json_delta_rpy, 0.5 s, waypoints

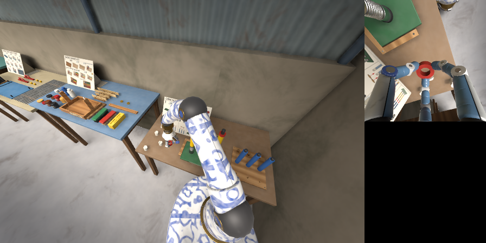R 496 255 140, 1 0 -100, -24 97 0, 30, tips 0 -23 146, 20 11 146, -20 12 146. Base. Camera 19 153 918, 66 2 -75, 2 -100 0

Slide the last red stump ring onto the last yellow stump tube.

{"arm": {"position": {"x": 6.1, "y": -16.1, "z": 200.1}, "rotation": {"roll": -0.2, "pitch": 0.4, "yaw": 0.0}, "grip": 0.11, "thumb": {"thumb_x": 0.0, "thumb_y": 21.2, "thumb_z": -10.9}, "index": {"index_x": -27.1, "index_y": -15.8, "index_z": -16.9}, "middle": {"middle_x": 25.7, "middle_y": -15.8, "middle_z": -16.9}}, "base": {"forward": 0.1, "left": 0.1, "turn_left": 0.0}}
